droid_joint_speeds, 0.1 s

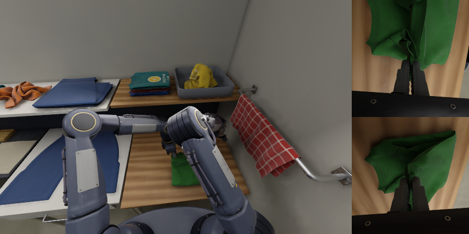R joints -41 65 -73 102 59 74 43, 432 -173 897, -16 31 -94, -99 0 17, 6. L joints 0 57 36 93 -40 57 -34, 431 -30 897, -17 -21 -96, -99 0 17, 3. Torso joints 535. Base. Head -5 43. Camera 56 -7 1553, 72 -6 -69, -8 -100 0

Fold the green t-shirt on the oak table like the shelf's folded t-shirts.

[0.40, 0.33, 0.16, -0.67, -0.09, 0.41, 0.34, 0.94, 0.07, 0.38, 0.02, -0.55, 0.14, 0.32, -0.33, 0.99, -0.006, 0.000, 0.000, 0.00, 0.00, 0.00]
